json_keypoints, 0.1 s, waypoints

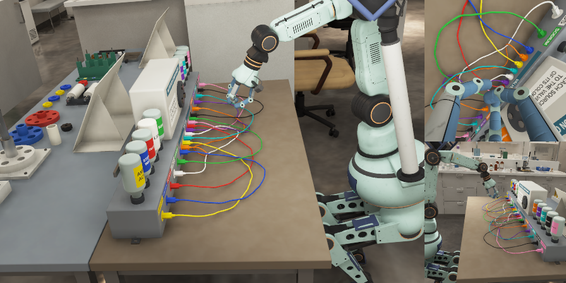R 489 94 178, 47 1 -88, 88 2 47, 14, tips 0 -15 144, -10 -6 127, -16 9 147. Base. Camera 381 1470 767, 12 -87 -47, -99 -9 -9
{"arm": {"points": [432.7, 92.6, 283.4, 474.4, 93.8, 169.6, 504.5, 94.4, 185.8], "thumb": [0.0, -15.1, 143.6], "index": [-9.7, -6.0, 127.1], "middle": [-16.4, 9.3, 146.8]}, "base": [0.0, 0.0, 0.000]}

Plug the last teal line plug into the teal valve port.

{"arm": {"points": [432.8, 92.5, 283.4, 473.2, 93.7, 169.0, 504.5, 94.4, 185.5], "thumb": [0.0, -17.2, 144.8], "index": [-9.8, -6.0, 127.1], "middle": [-16.2, 9.3, 146.8]}, "base": [0.2, 0.1, 0.000]}
